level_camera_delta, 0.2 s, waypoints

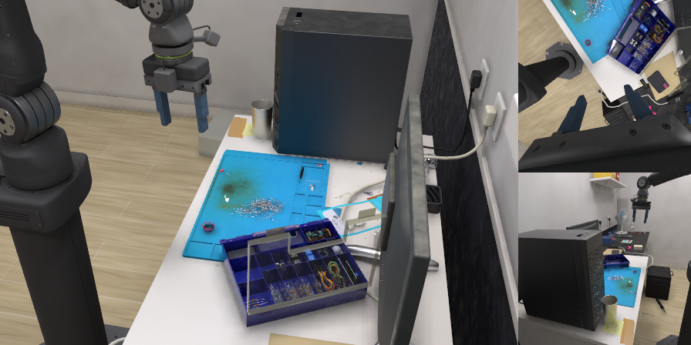R -132 516 909, 7 100 -5, 89 -9 -44, 70. Camera 1618, 1 57 82, 100 -1 0

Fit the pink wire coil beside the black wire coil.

R502543516506525489474
